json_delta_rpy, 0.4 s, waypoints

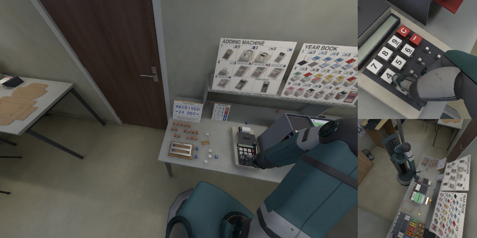R 445 42 58, -3 56 -83, 43 -74 -52, 0, tips 53 49 116, 20 48 121, 5 37 105. Base. Camera -2 218 850, 46 36 -81, 62 -79 0

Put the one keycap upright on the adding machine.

{"arm": {"position": {"x": 0.0, "y": 0.0, "z": -2.0}, "rotation": {"roll": -0.4, "pitch": -0.3, "yaw": 2.0}, "thumb": {"thumb_x": -1.7, "thumb_y": 0.1, "thumb_z": 0.0}, "index": {"index_x": 0.1, "index_y": -0.1, "index_z": 0.1}, "middle": {"middle_x": 0.0, "middle_y": 0.3, "middle_z": -0.3}}, "base": {"forward": -0.2, "left": 0.0, "turn_left": 0.0}}
